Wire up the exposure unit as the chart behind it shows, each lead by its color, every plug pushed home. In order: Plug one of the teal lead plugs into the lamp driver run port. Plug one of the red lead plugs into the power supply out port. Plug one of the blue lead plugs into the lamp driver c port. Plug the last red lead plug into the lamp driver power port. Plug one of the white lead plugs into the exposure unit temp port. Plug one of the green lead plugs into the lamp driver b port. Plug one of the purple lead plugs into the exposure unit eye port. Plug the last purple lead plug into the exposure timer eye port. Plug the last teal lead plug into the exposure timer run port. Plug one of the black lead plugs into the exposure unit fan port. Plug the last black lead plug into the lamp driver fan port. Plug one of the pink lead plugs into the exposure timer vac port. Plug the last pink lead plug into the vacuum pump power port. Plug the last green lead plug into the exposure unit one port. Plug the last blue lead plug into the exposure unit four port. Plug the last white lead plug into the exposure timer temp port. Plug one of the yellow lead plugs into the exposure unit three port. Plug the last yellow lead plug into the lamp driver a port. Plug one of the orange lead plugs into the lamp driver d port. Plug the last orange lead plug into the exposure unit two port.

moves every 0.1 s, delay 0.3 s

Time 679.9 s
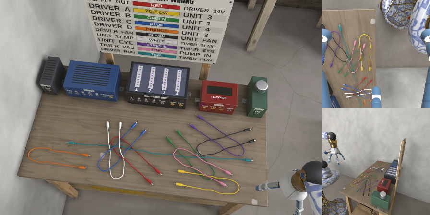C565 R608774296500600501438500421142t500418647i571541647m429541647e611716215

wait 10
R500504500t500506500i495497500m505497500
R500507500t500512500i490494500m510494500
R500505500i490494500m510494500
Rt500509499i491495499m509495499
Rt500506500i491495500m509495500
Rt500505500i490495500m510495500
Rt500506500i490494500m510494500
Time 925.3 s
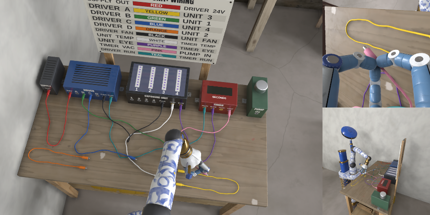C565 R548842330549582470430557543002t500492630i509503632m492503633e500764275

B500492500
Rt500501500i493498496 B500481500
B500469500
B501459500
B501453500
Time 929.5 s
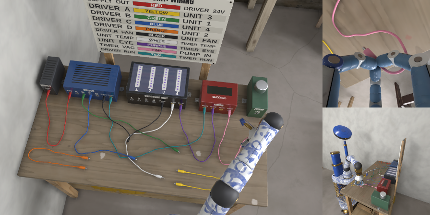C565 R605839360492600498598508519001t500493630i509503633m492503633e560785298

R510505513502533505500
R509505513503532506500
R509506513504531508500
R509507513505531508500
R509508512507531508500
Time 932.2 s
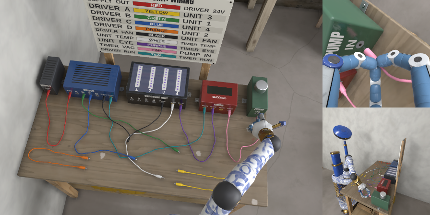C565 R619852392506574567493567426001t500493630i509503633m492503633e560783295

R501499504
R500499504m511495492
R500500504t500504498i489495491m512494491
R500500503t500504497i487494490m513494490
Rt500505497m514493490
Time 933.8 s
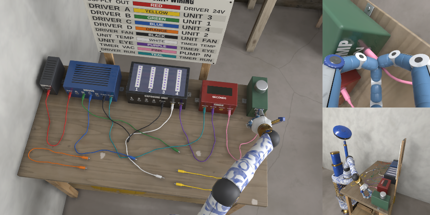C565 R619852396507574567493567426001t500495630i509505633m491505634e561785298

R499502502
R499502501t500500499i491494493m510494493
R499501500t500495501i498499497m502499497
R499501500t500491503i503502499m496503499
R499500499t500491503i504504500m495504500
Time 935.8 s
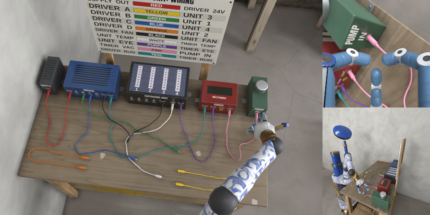C565 R617842385506575566493566425021t500482633i516509633m484509632e556776289

R468500494480480498500
R464500494480477497500
R460501493481475496500
R457501492483473495500
R454501492486471494500
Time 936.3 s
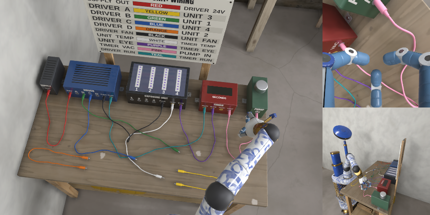C565 R600842381492592539522540411025t500480633i518510633m482510633e553779295

R452500491489470494500
R450500490491470494500
R449500490494469495500
R448499490496468496500
R449499489498468498500
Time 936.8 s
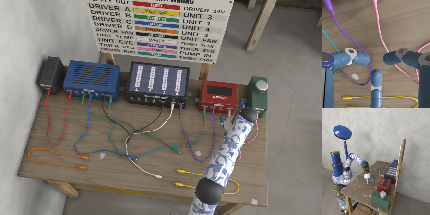C565 R575843376490599511569514430025t500480633i518510633m482510633e543778297

R449500489499468499500
R449499489499468500500
R448500489499469500500
R449501488499469500500
R449501488500468500500
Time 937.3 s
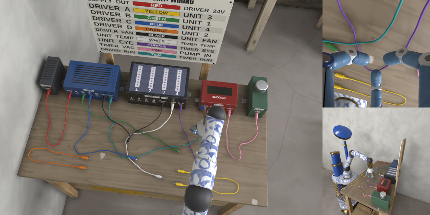C565 R547843370492600502598508483025t500480633i518510633m482510633e533772290

R449503489500469499500
R451506489500470498500
R454510490501471497500
R463514492502476497500
R476520494502485498500e497500500
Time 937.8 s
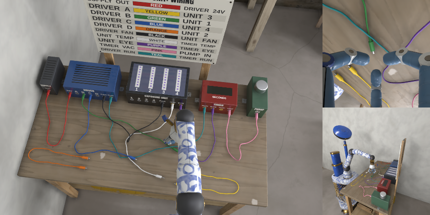C565 R516846363496600498588504546025t500480633i518510633m482510633e526769285

R488518497501492499500
R496508499
hold
hold
hold
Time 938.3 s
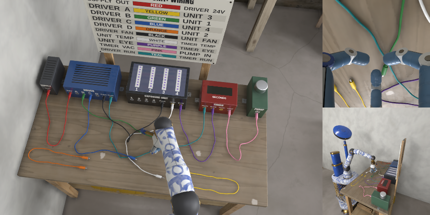C565 R507853361500600500577500564025t500480633i518510633m482510633e524769285

R500509500
R500518499
R500521500
R500520500
R500516500501500500500
R500512499t500503500i497499500m502499500
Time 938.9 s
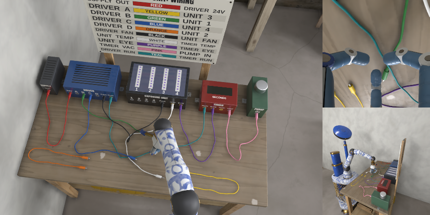C565 R507858361500600499577501564025t500480633i518510633m482510633e523770287

R500507499t500506500i495498500m504498500
R501504500
Rt500504500i496497500m504498500
R500501500t500504500i496497500m504497500
Rt500504500i496497500m504497500
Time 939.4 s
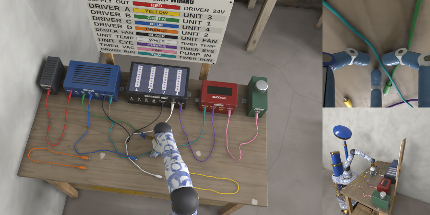C565 R507865361500600500577500564019t500484633i515509633m484509633e523771289

Rt500504500i496498500m504497500
Rt500504500i496498500m504498500
R500500500t500505500i495497500m505498500
Rt500505500m505498500
R500500500t500506499i495497499m505497499
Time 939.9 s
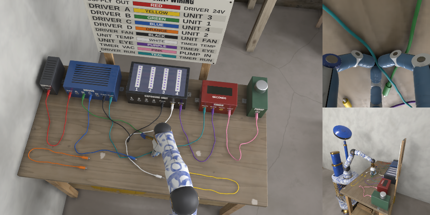C565 R507866361500600500577500564006t500490633i510506633m490505633e523771289

R500498500t500502498i497498498m503498498
R500496500t500505496i494496495m506496495
R500494500t500508495i491494493m509495493
R500494500t500509495i490494493m510494493
R500495500t500508495
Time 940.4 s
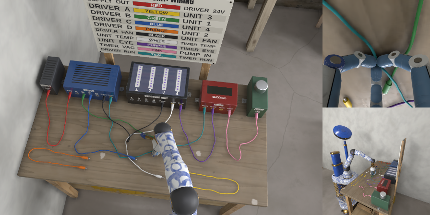C565 R507865361500600500577500564003t500491634i508505634m491505634e523770288

R500495500i491494493
hold
hold
hold
R505492496
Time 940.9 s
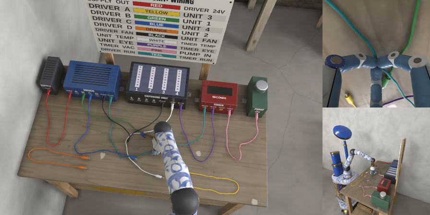C565 R507862361500600500577500564000t500493634i507505634m494504633e523770287

R510485491
R516485482
R522491476
R524501474
R521512476
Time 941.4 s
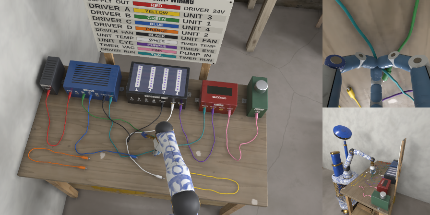C565 R509858358500600501577500564000t500493634i507505634m494504633e525767282

R514518484
R507518493m507496494
R503512498t500501496i496497495m502499496
Rt500491499i506502498m493504499
Rt500485499i512506499m487508500
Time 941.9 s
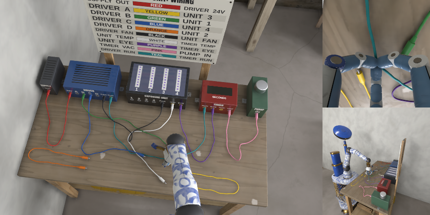C565 R519862347500600501577500564000t500493634i507505634m494504633e527764275

Rt500484501i513507501m486509502
Ri510506501m489507502
Rt500496500i504503500m495503500
Ri501501500m499501500
hold
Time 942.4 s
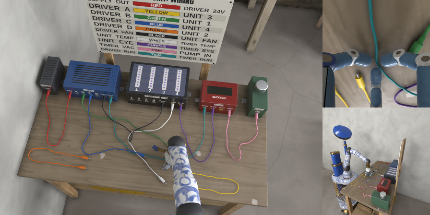C565 R520864346500600500577500564026t500478633i518510633m482510632e527764275

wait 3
R500499500
R500494500
R500488500
R500482500
R500479500
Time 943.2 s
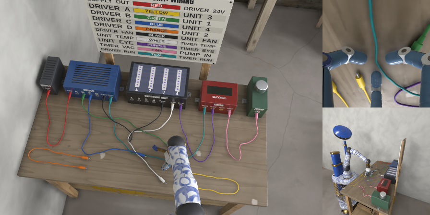C565 R520863346500600500577500564032t500476632i520512633m479512633e527764274

R500481500
R500486501
R500492501
hold
hold
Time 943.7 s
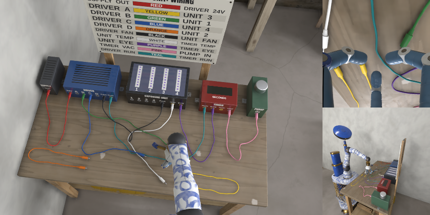C565 R520853347500600500577500564032t500476632i520512633m479512633e527763271

hold
R500500504499494501500t500502500i499499499m502499499
R499499508497487502500t500504499i496497498m504497498
R498499510496480503500t500501500i499499500m501499500
R497499510497474503500t500502499i497498499m503498499
R498500509497471502500t500500501i500500501m499500501
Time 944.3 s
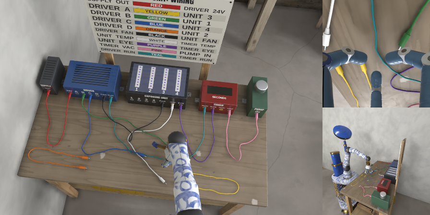C565 R520853348499600499573501569030t500477632i520512632m480512632e527764273

R498500509498470501500
R497499509498469501500i501501501m499501501
R497499509498468501500
R498500510498469501500
R498500509497469500500
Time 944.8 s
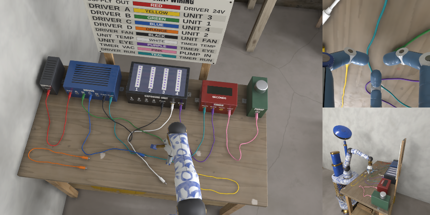C565 R518853353498600492528508596026t500479633i518510632m482510632e528767282

R497500509495469499500
R497500510494470498500
R497501509492471496500
R497502509490471494500
R496502509488472492500
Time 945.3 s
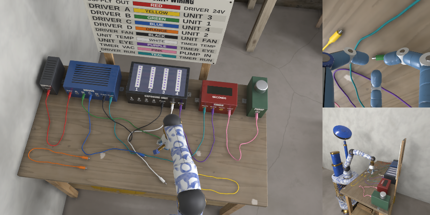C565 R517852358505599485469515594027t500479633i519511633m482511633e528772291

R496503508487474489500
R496504507488477486500
R496505506489480485500
R497509505492485488500
R498513505495491492500
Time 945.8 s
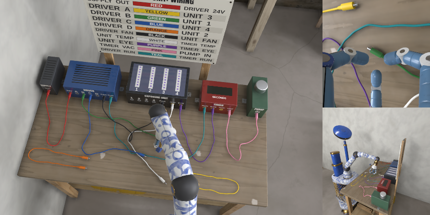C565 R516853362530591473431540560027t500479633i519511633m482511633e521782305

R499509503498496495500
hold
hold
hold
R505506497500508500500
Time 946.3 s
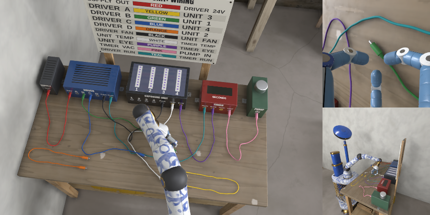C565 R515857365550582471429558541027t500479633i519511633m482511633e515788310

R509511495500515500500
R508514496500512501500
R504513496500506500500t500503500i498498500m502498500
R502509498500503500500t500505500i496497500m504497500
R501504500t500505500
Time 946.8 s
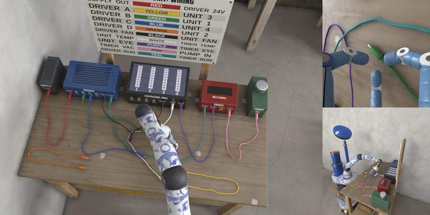C565 R518861363545582464436557551027t500479633i519511633m482511633e517790312

R501502500t500504500i495498500m505498500
R500502500t500504500i495498500m505498500
Rt500504500
R500502499t500504500i495498500m505499500
Rt500500499i495498500m505499500
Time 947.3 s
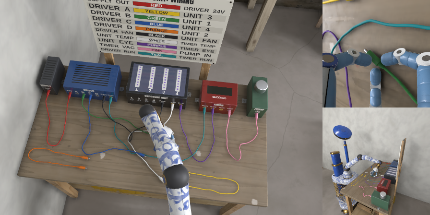C565 R518864363544582463437557553015t500485633i514507633m486507632e518791313

Ri500501500m505498500
Rt500501499i498500498m502500499
Rt500504499i496499497m504499497
R501499500t500505498i494498496m504499496
R501496500t500503499i495498498
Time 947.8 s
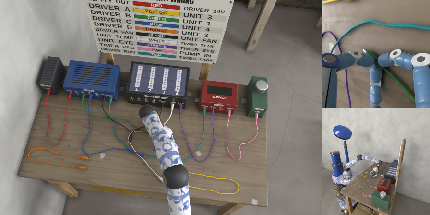C565 R518864362544582463437557553008t500486632i511505633m490504633e518791313

R500493500i495498497
R500490500i495498497m505498496
R500489500m504498497
R500487500
R500485500t500502499i495498497m505498497
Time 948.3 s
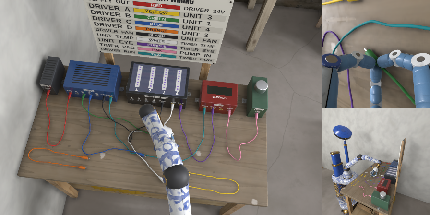C565 R518862362544582463437557552005t500490631i510505632m491505632e518790312

R500485500
R500490500
hold
hold
hold
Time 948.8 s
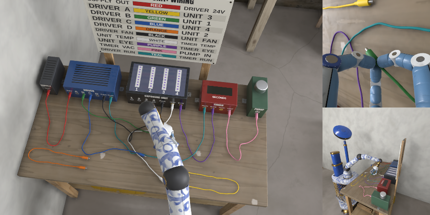C565 R518854362544582463437557553005t500490631i510505632m491504632e518788311

R495492503503494503500t500502499i494497496m506497496
R490484506505487507500t500503499i492497495m507497495
R487479508506481511500
R485478510507476514500i492496494m508497494
R483478512506473515500t500504497i490495493m510495493
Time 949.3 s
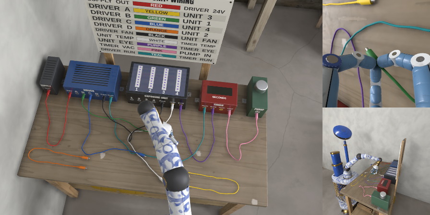C565 R516851364543585470429552548004t500491631i510504632m491504632e518785308

R480479514505471514500t500504498i489495493m511495493
R476484518503469513500i489495492m511495492
R473488519501468511500t500504498
R472495521500468508500t500505498i488495492m512495492
R471500522499468505500
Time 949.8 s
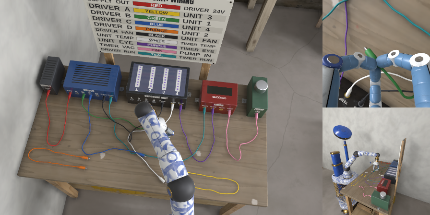C565 R504840373525597500403525500002t500493630i509503632m491503632e522778300

R469503522500467502500
R469504521502467498500
R470505520505467495500
R472507520508468493500
R473510518511470491500
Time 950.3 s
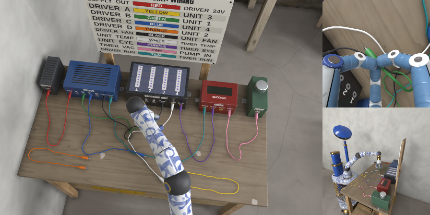C565 R489840385518598511418521448001t500493630i509503633m491503633e517785308

R474512516515471490500e497494493
R477513515518473491500
R482514515520474492500
R485514515522476494500
R489514516522479496500
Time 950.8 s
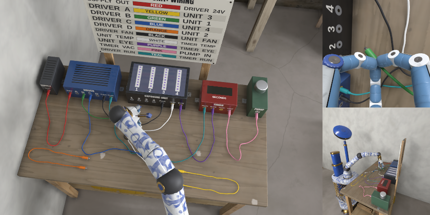C565 R473846397519586547468551420001t500493630i509504633m491503633e513785306

R494514520516486498500
R498512523509492499500
R501508516
hold
Ri489495492m511495492
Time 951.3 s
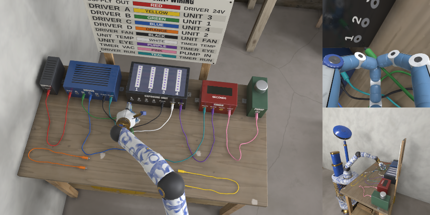C565 R469852409508569572493573432001t500493630i509504633m491503633e513783304

Rt500503498i491496493m510496493
hold
R501499500
R502497504
R503496507500501500500
R501499508
